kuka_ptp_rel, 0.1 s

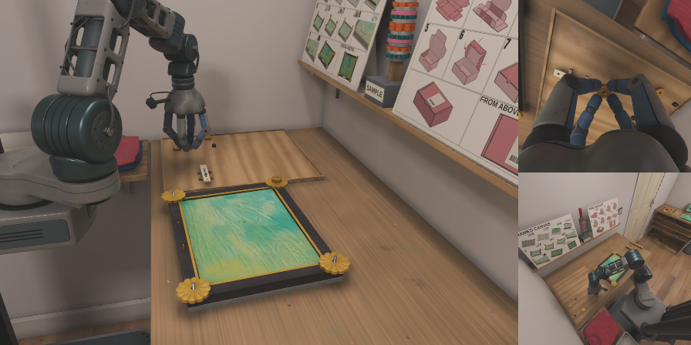R joints 37 -96 26 100 0 53 -12, 401 246 89, 0 1 -100, 32 95 1, 20, tips 0 -20 157, 19 0 157, 0 19 157, -20 0 157. Torso joints 560. Base. Camera 341 -844 520, 21 87 -44, 97 -23 1

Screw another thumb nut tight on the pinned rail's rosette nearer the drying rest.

PTP_REL {A1 2.05, A2 -0.76, A3 -2.28, A4 2.84, A5 0.67, A6 -0.30, A7 -3.28}
GRIP(5.0)
